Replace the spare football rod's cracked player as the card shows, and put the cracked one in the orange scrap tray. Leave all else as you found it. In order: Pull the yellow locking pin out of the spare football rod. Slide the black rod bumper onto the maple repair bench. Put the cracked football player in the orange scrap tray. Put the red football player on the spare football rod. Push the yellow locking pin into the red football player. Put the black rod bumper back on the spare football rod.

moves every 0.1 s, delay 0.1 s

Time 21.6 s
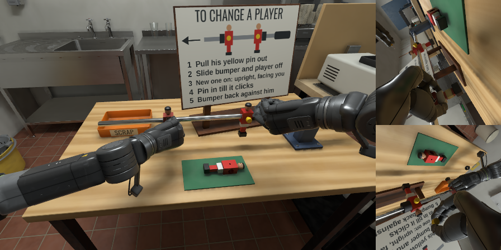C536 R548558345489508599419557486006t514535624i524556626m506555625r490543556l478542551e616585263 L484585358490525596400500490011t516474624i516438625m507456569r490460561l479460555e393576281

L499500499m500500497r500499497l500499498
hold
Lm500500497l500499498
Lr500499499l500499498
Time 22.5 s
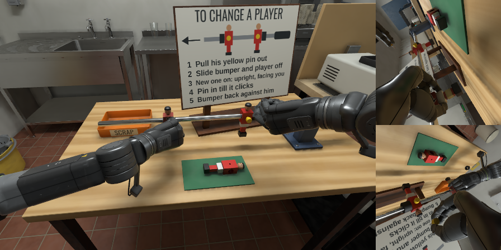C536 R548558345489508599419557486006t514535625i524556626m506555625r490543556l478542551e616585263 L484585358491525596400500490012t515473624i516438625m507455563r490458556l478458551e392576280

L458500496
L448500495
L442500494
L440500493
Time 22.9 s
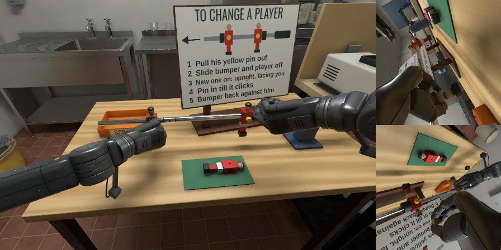C536 R548558345489508599419557486006t514535625i524556626m506555625r490543556l478542551e616584263 L469585356490525596400500490012t515473624i516438625m507455563r490458556l478458551e381572270

L440500494
L441500494
L440500494
L445499494
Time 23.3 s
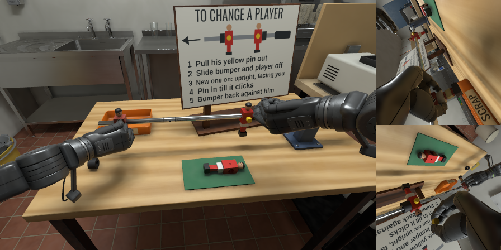C536 R548558345489508599419557486006t514535625i524556626m506555625r490543556l478542551e616584263 L446585354491525596400500490012t515473624i516438625m507455563r490458556l478458551e369566253

L454499496499499499500
L463499497498499499500
Rt505523491i496484493 L466497498497497499500t503483495r500499499
L465489502492489496500
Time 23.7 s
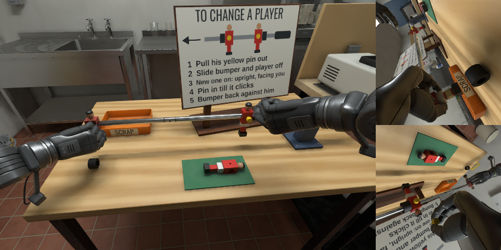C536 R548558346489508599419557486006t514535625i524556626m506555625r490543556l478542551e617585263 L427586352490527596401501490012t515474624i516438625m507455563r490458556l478458551e364559241

L465485506485481493500
Ri498484494m500494498 L474486507484481492500
L484488507487484493500
L490489510487484491500
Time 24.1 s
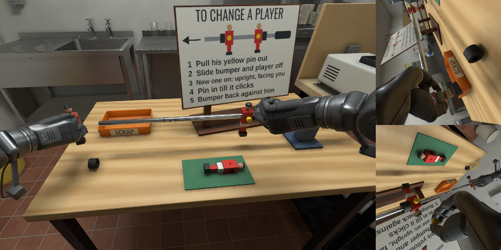C536 R548558346489508599419557486006t517535625i522558626m506554625r490543556l478542551e617584263 L413582354475543587405505470012t516473624i516438625m507455563r490457556l478458551e364554238

Rt501522491m500495497 L491487515485482488500
L495485524483479481500
L500486531482478475500
L505489533485481474500
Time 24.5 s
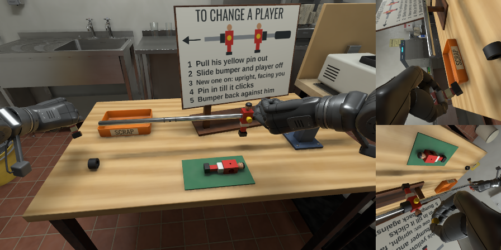C536 R548558346489508599419557486006t517535624i523558626m506554625r490543556l478542551e617584263 L409579359466564568417513446012t516473624i516438625m507455563r490457556l478458551e367551247

L508492531490485476500
Rt500521492i498482493 L508495525494488480500
L509496521495490482500
L513498526493488479500
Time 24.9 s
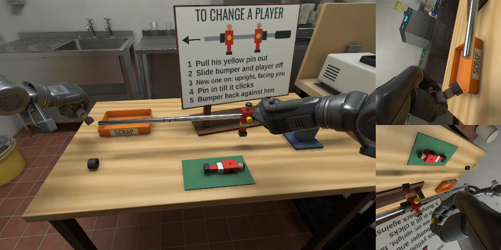C536 R548558345489508599419557486006t517535624i523558626m506554625r490543556l478542551e617584263 L411577371478584549438527426012t516473624i516438625m507455563r490457556l478458551e373548260

L520501533490484474500e526496535
L528506536486479472500e534494540
L534511534482476473500
L541517529478475476500
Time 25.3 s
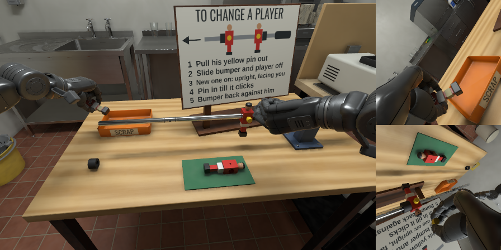C536 R548558345489508599419557487005t513536624i525555626m506556625r490543556l478542551e617584263 L419578383500594534466532412012t516473624i516438625m507455563r490457556l478458551e383547273

Rt505521492i495484492m500492496 L543520523477475480500
L536518516480480485500
L526513510485485490500
Rt506522492m500492497 L513506505492492495500
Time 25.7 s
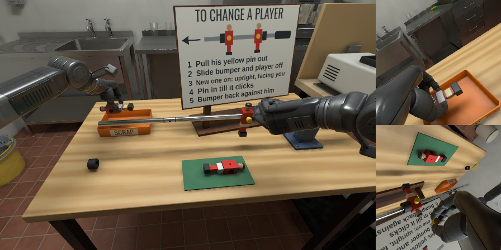C536 R548558345489508599419557486005t513535624i525555625m506556625r490543556l478542551e616584263 L436586392521597508503507400012t516473624i516438625m507455563r490457556l478458551e402547288

hold
hold
hold
Rt507522492i495485493
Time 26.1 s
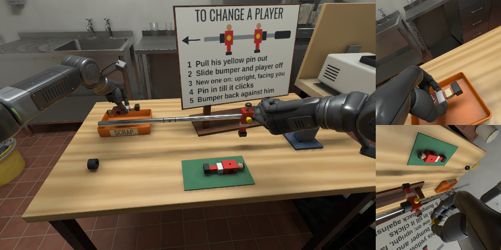C536 R548558345489508599419557486005t513535624i525555625m507556626r490543556l478542551e617584263 L439588393526597502510500401012t516473624i516438625m507455563r490457556l478458551e408547292

L500505499500501501500
L501515498500501503500
L501526498501501506500
Rm499495497 L501533499501502507500e502510501
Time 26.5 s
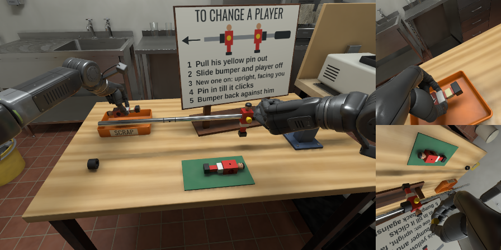C536 R548558345489508599419557486006t517534625i524557626m507554625r490543556l478542551e616584263 L439591393524597502510500400012t516473624i516438625m507455563r490457556l478458551e408548292

L500531499500502506500e505508503
L501522499500501503500e504507502
Rt502523491i497483493m500496498 L500511499e501507500
L500504498e501503501
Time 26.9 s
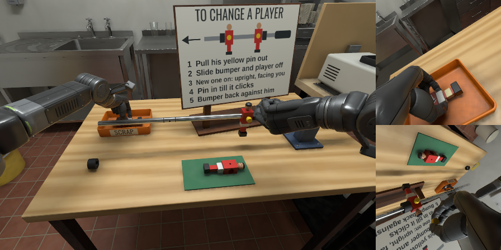C536 R548558345489508599419557486006t517534625i523557626m506553624r490543556l478542551e616584262 L439603393516599502507501400012t516473624i516438625m507455563r490457556l478458551e408551292

Le501502501
hold
Rt501522492
Lt502487497i502513496
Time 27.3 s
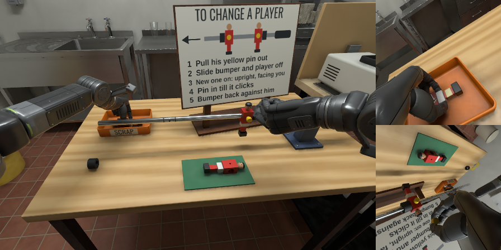C536 R548557345489508599419557486005t517535625i524557626m506554625r490543556l478542551e616584263 L439604393517599503508501400011t516473624i516438625m507455563r490457556l478458551e408552292

L499499499500500501500t500496499i500504499
Lt500501500i500499500
L500500499500500501500t500501500i500499500
L500498499t500502500i500498500
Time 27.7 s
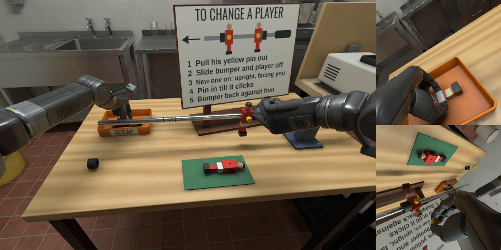C536 R548557345489508599419557486005t516535625i524557626m506554625r490543556l478542551e616584263 L439604393516599502508501400013t516474624i516437626m507455563r490457556l478458551e408552292

L500487499t500502500i500498500
L500473499t500505500i500493500m500500502r500501501l500501501
L503458497501504501500t499510500i499488500m500501506r500501502
L507451493503510503500t499508500i499489500m500502507r500500505l501502505
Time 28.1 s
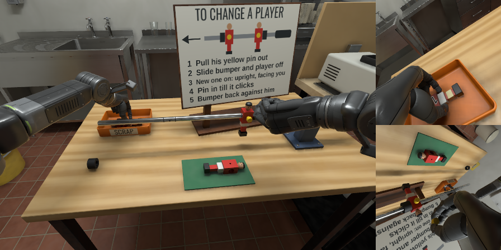C536 R548557345489508599419557486005t516535625i524557626m506554625r490543556l478542551e617584262 L439599393515599502508501400018t516477624i516433626m507455564r490458556l478458551e408550292

L515452487506521508500t499504500m500501507r500501504l501501504e494479494
L522458481508531513500m500500505r500501507l501502504e491482491
L527463477510537516500l501502503e492486494
L528466476510539517500r500501504e493490493
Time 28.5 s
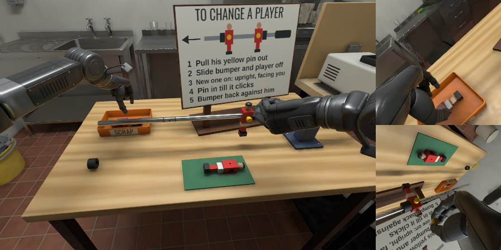C536 R548557345489508599419557486005t516535625i524557626m506554625r490543556l478542551e617584263 L444581389506600507481508402030t515485624i515422626m507457572r490459562l479461556e406542290

L529470474510540516500r500500502l500500502e495491495
L531475471509540515500m499500501r500500501
L534480468508541513500
L537484465507542511500l500499501
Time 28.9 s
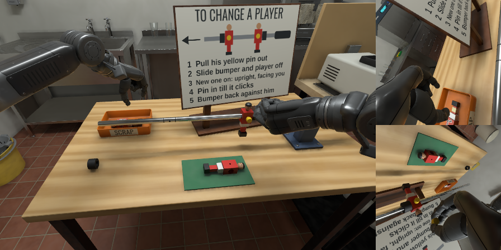C536 R548558345489508599419557486005t516535625i524557626m506554625r490543556l478542551e616584263 L456570380491597522431510428030t515485624i515422626m506457574r490460566l479462559e403539288

L539489464506542510500
L540493463504540509500e509502505
L534497468502533506500e511500506
L527499474501526504500
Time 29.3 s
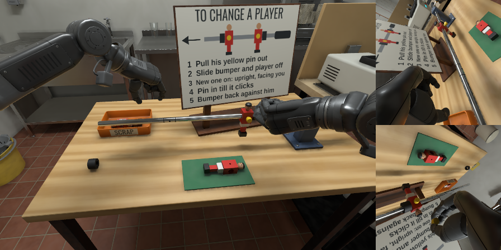C536 R548558345489508599419557486005t516535625i524557626m506554625r490543556l478542551e616584263 L471565367493593535403501477030t515485624i515422626m506457574r490460566l478461560e404539288

L523501478501522503500
L524503477501523503500
L530507471501530504500
Rt501522492 L536510466502537504500
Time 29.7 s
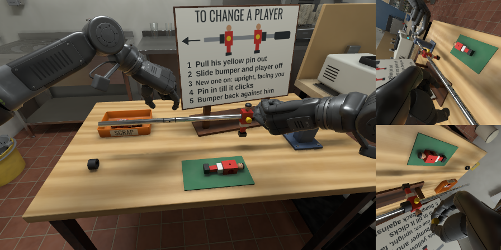C536 R548558345489508599419557486005t516535625i524557626m506554625r490543556l478542551e616585263 L482566358501592539401496512030t515485624i515422626m506457574r490460566l478461560e408541291

L540516465502541504500e528510513
L539521467503543502500e530513513
L536530470503544500500e532519513
L532536475503544498500e534525512
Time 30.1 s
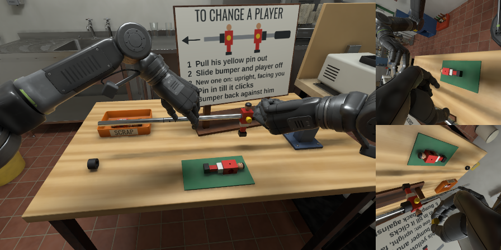C536 R548558345489508599419557486005t514535624i524556626m506555625r490543556l478542551e616584263 L498571344517591537422489561030t515485624i515422626m506457574r490460566l478461560e418544295

L530542479503543496500e536528510
L527543482502540495500e538527508
L521536486502533496500
Rt504522492m500493497 L514526490501524497500
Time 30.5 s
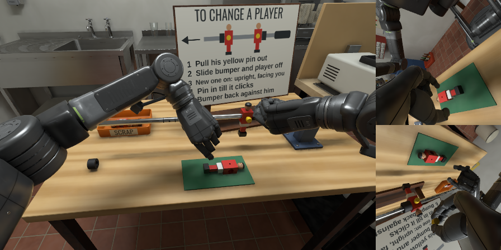C536 R548558345489508599419557486005t514535624i524556626m506555625r490543556l478542551e616584263 L511587335539589524468489594030t515485624i515422626m506457574r490460566l478461560e431555300

L507513494501512499500
hold
hold
L498499499500500500500
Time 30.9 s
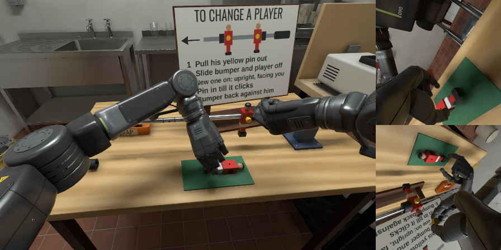C536 R548558345489508599419557486005t514535624i524556626m506555625r490543556l478542551e616584263 L516595332546588515489488599030t515485624i515422626m506457574r490460566l478461560e438559300

L499499499
hold
Rt505522491 L502504501t500495501i500506500
L506513505
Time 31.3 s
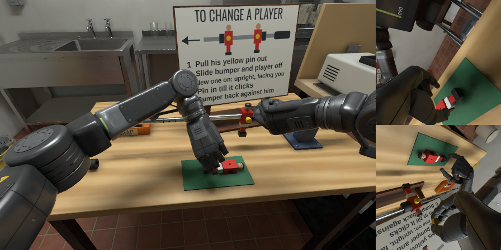C536 R548558345489508599419557486005t514535624i524556626m506555625r490543556l478542551e616585263 L516595332546588515489488599030t515484624i515422626m506457574r490460566l478461560e438559300

L510519506t500495500i500506500
L511520505t500495500i500506500
L507515502t500495500i500506500
L503507500t500495500i500507500
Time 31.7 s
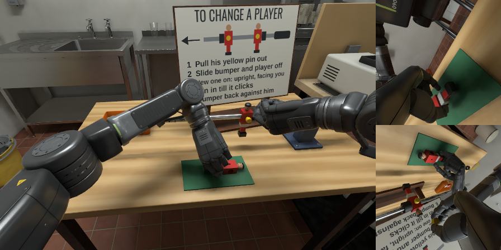C536 R548558345489508599419557486005t515535624i524556626m506555625r490543556l478542551e616585263 L520602335545588515489489599019t515478625i515430626m506457574r490460566l478461560e443562300

L500501499t500494500i500507500
Lt500494500i500507500
Lt500498499i500503499
Lt500492498i501509497m500500499r500500499l501500499
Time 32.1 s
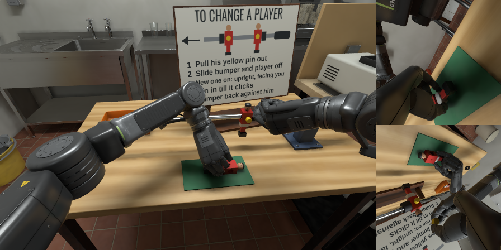C536 R548558345489508599419557486005t515535624i524556626m506555625r490543556l478542551e616584263 L520604335546588515489488599012t515473625i515435627m506457574r490460566l478461560e444563300

Lt501486496i502515495m501500497r500500497l501500497
Lt502481495i503518494
Lm500500497r500500497l501500497
Lm500500497r500500497
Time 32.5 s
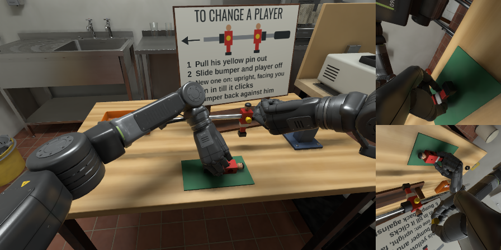C536 R548558345489508599419557486005t515535624i524556626m506555625r490543556l478542551e616584263 L520604335546588515489488599011t515473625i515437625m507457572r490460563l479461557e444563300

Lm500500497l500500498
Lm500500497r500500497l500500498
Rt505522492
Lt502482494m500500497r500499497l500499498
L498499499
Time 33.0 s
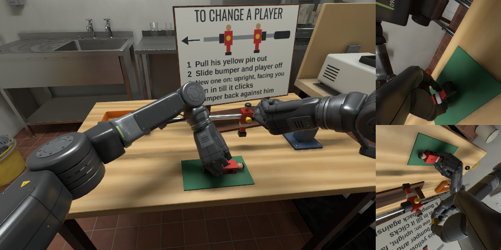C536 R548558345489508599419557486005t515535624i524556626m506555625r490543556l478542551e616584263 L520604335546588515489488599011t515473625i516437626m507456568r490460560l479461554e444563300

Lm500500497r500499498l500499498
hold
hold
L493488497t502482495m500499499r499499499l500499499
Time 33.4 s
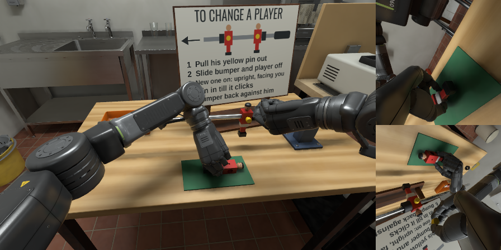C536 R548558345489508599419557486006t515535624i524556626m506555625r490543556l478542551e616584263 L520604335546588515489488599011t515472624i516437626m507456564r490459557l478460552e444563300

L486477495501499499500e482488501
L473466496502492498500
L461463498503485497500
L452462500504478495500
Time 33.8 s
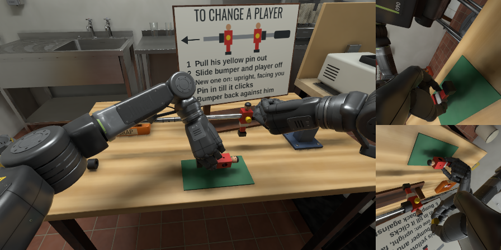C536 R548558345489508599419557486006t515535624i524556626m506555625r490543556l478542551e616584263 L513594334545587520482487598011t515472624i516437626m507455563r490458556l478459551e436559300

L449465501504474494500e432491482
L449468501504472494500
L448469501505471494500
L447473500507471494500
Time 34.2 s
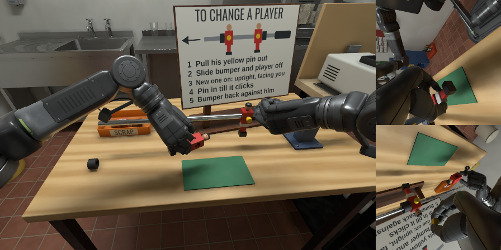C536 R548558345489508599419557486006t515535624i524556626m506555625r490543556l478542551e616584263 L493581336541582541448484584011t515472624i516437626m507455563r490458556l478459551e410556293

L445477499508470494500e443494460
L443483497510469494500e444495453
L444488496511469494500e449497449
L448493496511470495500
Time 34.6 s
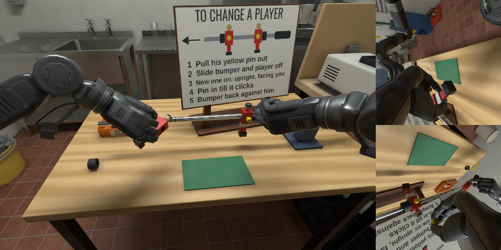C536 R548558345489508599419557486006t515535624i524556626m506555625r490543556l478542551e617584263 L471572336524572565417480552011t515472624i516437626m507455563r490458556l478459551e386554277

L455496496510474496500
L464499496509479497500
L470501496508483498500
L467503497509481498500
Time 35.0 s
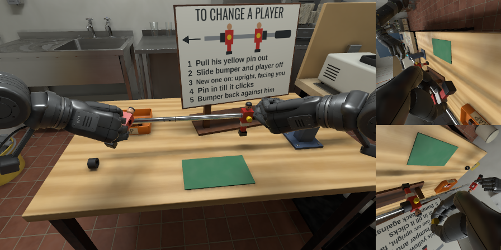C536 R548557345489508599419557486006t515535624i524556626m506555625r490543556l478542551e617584263 L453571336503561579404481518011t515472624i516437626m507455563r490458556l478459551e372554259

L460505498511478497500
L453509502515476495500
L452513507518478495500
L463519515519488495500
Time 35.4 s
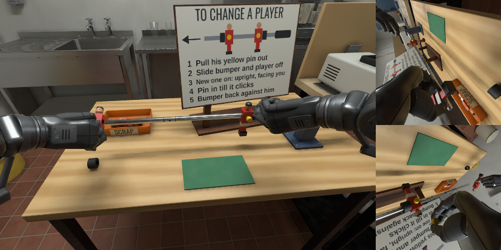C536 R548557345489508599419557486006t515535624i524556626m506555625r490543556l478542551e617584263 L435573336481548586402486486011t515472624i516437626m507455563r490458556l478459551e365556244

L477522521518499497500
L488522522516506498500
L493519519513507499500
L497512511508505500500
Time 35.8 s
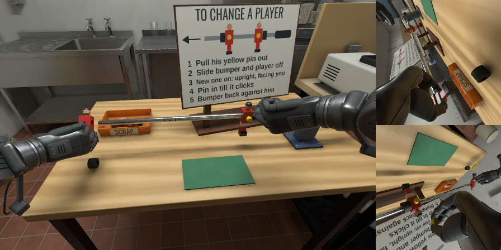C536 R548557345489508599419557486006t515535624i524556626m506555625r490543556l478542551e617584263 L426581345481528594402495482011t515472624i516437626m507455563r490458556l478459551e363560235

Rt506522491
hold
L501498499500500500500
L500498499
